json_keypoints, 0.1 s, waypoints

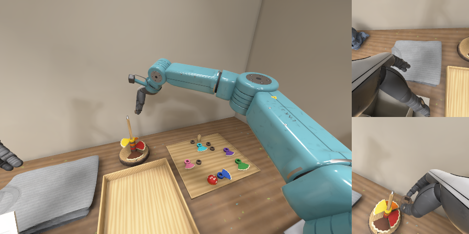R 705 -225 284, 12 35 -93, 96 -27 3, 12, tips 15 27 124, 15 64 126, 7 45 63. L 586 132 284, -31 -40 -86, -79 -40 47, 96, tips 15 12 123, 21 -106 124, 4 -106 125. Base. Head -36 28. Camera 175 -53 531, 72 -51 -47, -58 -81 0
{"right": {"points": [690.4, -267.4, 395.2, 689.7, -221.0, 283.3, 720.8, -229.6, 284.2], "thumb": [14.9, 27.4, 124.1], "index": [15.0, 64.5, 125.7], "middle": [6.8, 45.0, 62.8]}, "left": {"points": [623.3, 179.4, 387.6, 540.5, 108.5, 310.9, 632.0, 154.9, 256.9], "thumb": [15.2, 12.0, 123.1], "index": [21.2, -105.7, 124.2], "middle": [4.1, -106.2, 125.3]}, "base": [0.0, 0.0, 0.000], "head": [-0.621, 0.492]}

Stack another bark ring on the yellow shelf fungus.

{"right": {"points": [702.7, -260.1, 394.0, 707.0, -215.0, 282.5, 726.3, -220.0, 283.0], "thumb": [15.9, 37.1, 121.9], "index": [16.5, 55.1, 123.2], "middle": [6.8, 45.2, 63.4]}, "left": {"points": [623.3, 179.1, 387.8, 540.4, 108.3, 311.2, 631.9, 154.6, 257.1]}, "base": [0.1, -0.1, 0.000]}
